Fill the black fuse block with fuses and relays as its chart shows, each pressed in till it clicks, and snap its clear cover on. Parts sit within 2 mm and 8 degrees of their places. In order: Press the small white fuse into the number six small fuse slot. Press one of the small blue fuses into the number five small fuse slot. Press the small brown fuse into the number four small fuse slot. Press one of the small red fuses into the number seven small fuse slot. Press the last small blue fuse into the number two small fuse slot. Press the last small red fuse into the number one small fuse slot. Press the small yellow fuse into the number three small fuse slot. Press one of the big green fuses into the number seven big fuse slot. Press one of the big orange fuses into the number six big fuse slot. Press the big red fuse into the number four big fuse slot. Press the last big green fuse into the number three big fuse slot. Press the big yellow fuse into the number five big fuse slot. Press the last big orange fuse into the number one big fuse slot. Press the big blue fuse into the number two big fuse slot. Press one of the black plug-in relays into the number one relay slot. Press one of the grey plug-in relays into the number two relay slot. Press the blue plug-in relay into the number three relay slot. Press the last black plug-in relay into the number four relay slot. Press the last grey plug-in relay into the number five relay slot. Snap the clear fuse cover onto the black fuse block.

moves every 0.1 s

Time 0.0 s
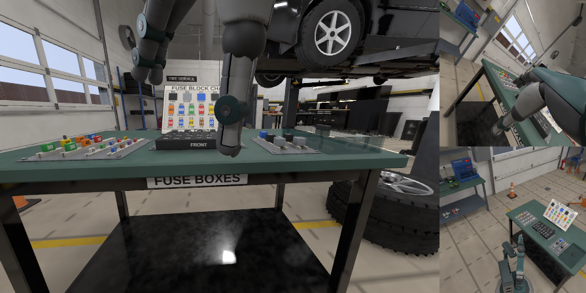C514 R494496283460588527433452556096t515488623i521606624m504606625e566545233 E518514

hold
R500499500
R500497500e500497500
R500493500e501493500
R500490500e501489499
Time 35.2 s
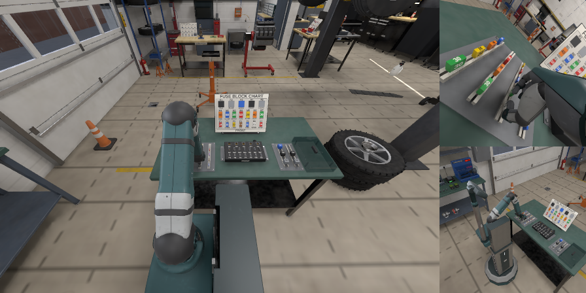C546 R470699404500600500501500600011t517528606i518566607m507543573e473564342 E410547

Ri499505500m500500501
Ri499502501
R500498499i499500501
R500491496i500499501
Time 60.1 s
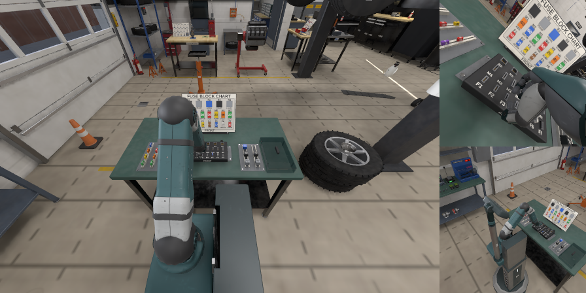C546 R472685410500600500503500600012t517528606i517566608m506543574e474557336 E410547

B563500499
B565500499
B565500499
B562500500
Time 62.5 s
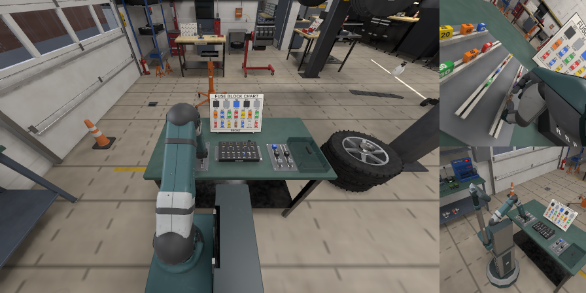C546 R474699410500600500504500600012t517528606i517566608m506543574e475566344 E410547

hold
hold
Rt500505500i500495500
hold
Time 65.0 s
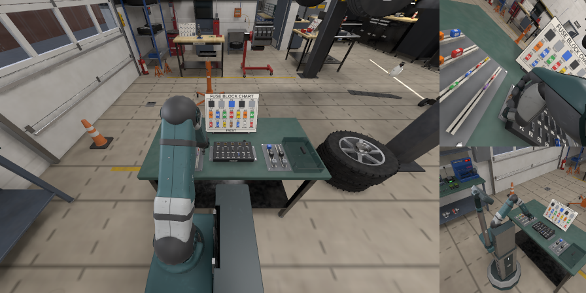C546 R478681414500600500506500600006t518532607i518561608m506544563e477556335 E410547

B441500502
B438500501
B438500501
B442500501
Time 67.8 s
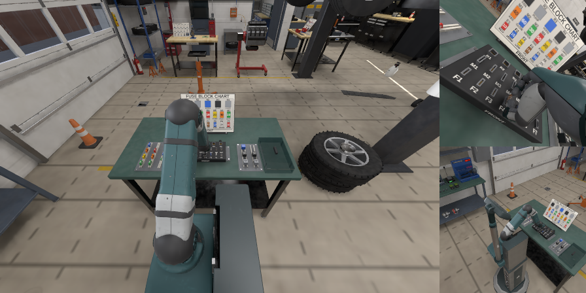C546 R479688414500600500507500600006t517532606i518561608m506545563e477561339 E410547

R501503499
R502503499500501500500i502490495
hold
hold
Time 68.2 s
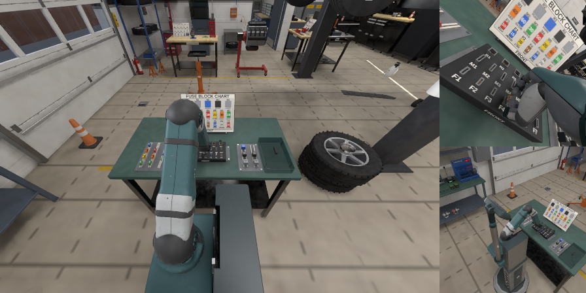C546 R479689414500600500508500600006t517532606i518561609m506545563e477561340 E410547

hold
R501503499t502512494i503486493
Rt502514493i503484491
R501505499
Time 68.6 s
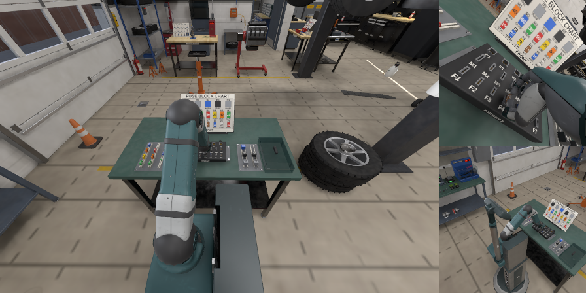C546 R480689414500600501508499600006t518532606i520561609m506545563e478561340 E410547

R500507499
R500509498
R501511498
R501511497
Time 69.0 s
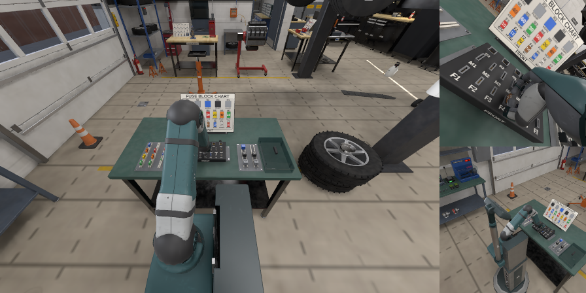C546 R480690415500600501508499600006t517533605i519562609m506545563e478562341 E410547

R500512497
hold
R499510498
hold
hold
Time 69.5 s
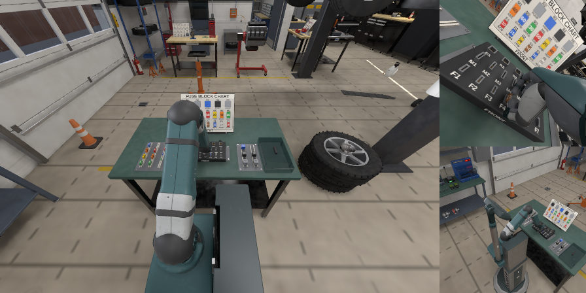C546 R480690415500600501508499600006t516532606i520561607m506545563e477562341 E410547

R499504498t501508497i500492497
R499499499t501500500i500499500
R500499499t500498500i500502500
R500497500t500495501i500504500
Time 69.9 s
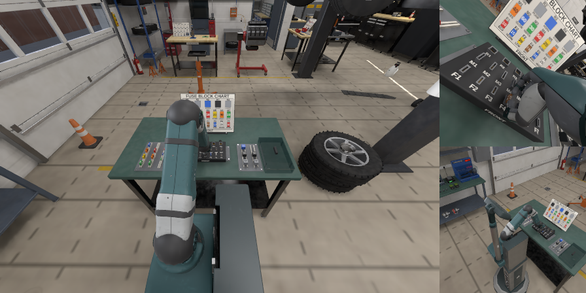C546 R480690414500600500508500600007t516532606i519562607m506545563e478562340 E410547

R499490505t499496500i500504500
R496484513500499500500t500498500m500499503
R491488527500498500500t501499499i499502500m500500506
R487495539500497500500m500500506
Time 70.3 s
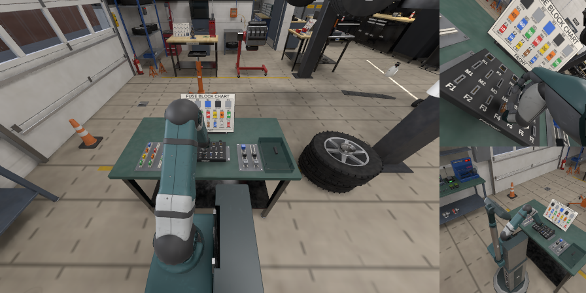C546 R478685420500600500506500600012t516528606i519566607m506544566e477561340 E410547

R487499538500497500500m500500506
R489500530500498500500i499500500m500499505
R494499516m500499504
hold
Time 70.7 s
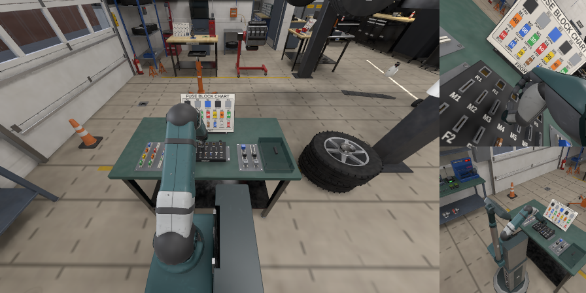C546 R474685433500600499503501600013t517527606i517566607m506544573e475567345 E410547

hold
Rm500500501
B501500500
B507500500
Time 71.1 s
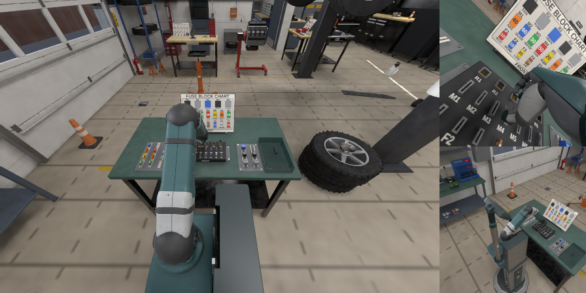C546 R473685433500600500503500600013t517527606i517566607m506543574e475567345 E410547

B519500500
B533500499
B545500499
B554500498
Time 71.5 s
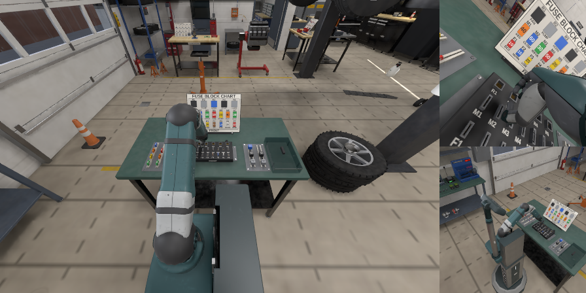C546 R473685433500600500503500600013t517527606i517566607m506543574e477567345 E410547

B559500498
B562500498
B562500498
B559500498
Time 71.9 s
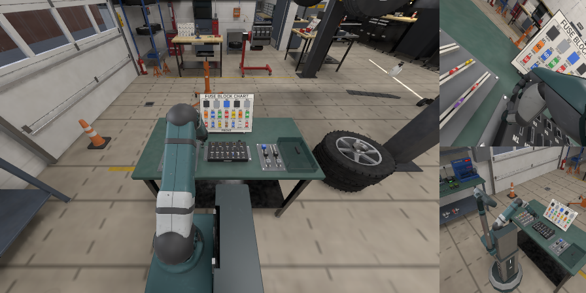C546 R474685433500600500503500600013t517527606i517566607m506543574e478567345 E410547

R500500500 B551500499
B541500499
B529500499
B516500500
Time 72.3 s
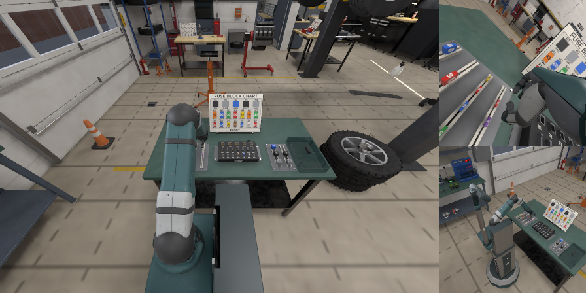C546 R474685433500600500503500600013t517527606i517566607m506543574e476567345 E410547

hold
hold
hold
hold
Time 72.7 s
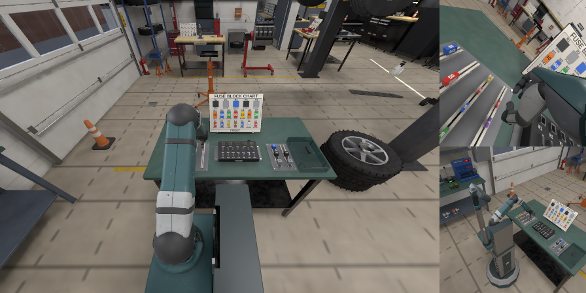C546 R473685433500600500503500600013t517527606i517566607m506543574e475567345 E410547

hold
hold
hold
R500510500
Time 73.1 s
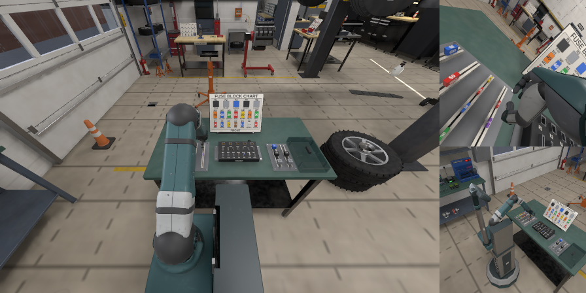C546 R474685433500600500503500600013t517527606i517566607m506543574e475567345 E410547

R500520501
R500527501
R500527500
R500521500
